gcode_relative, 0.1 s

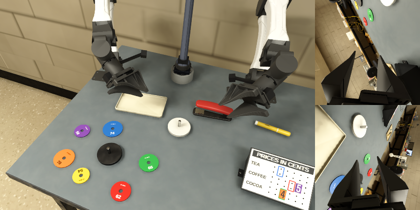R 259 -113 130, 49 67 -56, 23 52 82, 44. L 306 170 147, 69 -63 -37, 12 59 -80, 54. Camera 854 60 711, -68 -14 -72, -19 98 -1

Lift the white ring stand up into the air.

T1 G91 G1 X-0.8 Y8.0 Z-1.6 A-2.3 B-1.6 C1.4 S43.9
T2 G91 G1 X1.4 Y-4.1 Z0.0 A-1.2 B0.8 C-0.9 S54.0
